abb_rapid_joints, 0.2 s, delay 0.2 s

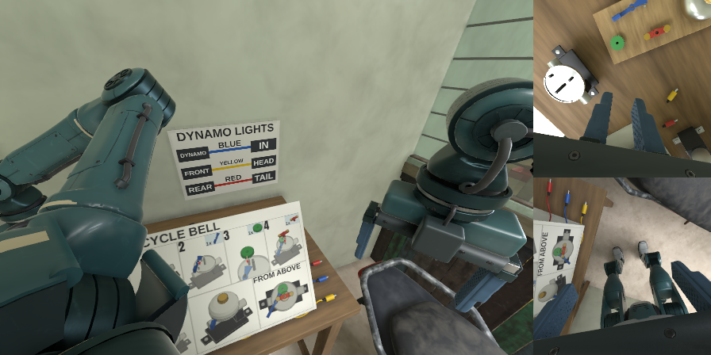R joints 106 15 -82 104 -72 98 -88, 352 6 337, 0 0 -100, 0 -100 0, 110. L joints 121 39 91 107 71 64 -41, 46 621 192, 0 -1 -100, 98 18 -1, 24. Torso joints 486. Base. Camera 100 56 588, 68 53 -51, 62 -79 0
T_ROB_R: MoveAbsJ [106.2,15.2,-82.0,104.5,-71.7,97.6,-88.4], vmax, fine, tool0;
T_ROB_R: g_MoveTo 110.0;
T_ROB_L: MoveAbsJ [120.6,38.9,91.4,107.2,71.3,63.9,-41.1], vmax, fine, tool0;
T_ROB_L: g_MoveTo 23.9;
Set_torso [486.2];
Set_base [0.0,0.0,0.0];

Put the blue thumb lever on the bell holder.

T_ROB_L: MoveAbsJ [121.5,54.5,98.4,92.0,69.7,56.1,-68.5], vmax, fine, tool0;
Set_base [-0.2,-0.2,0.0];
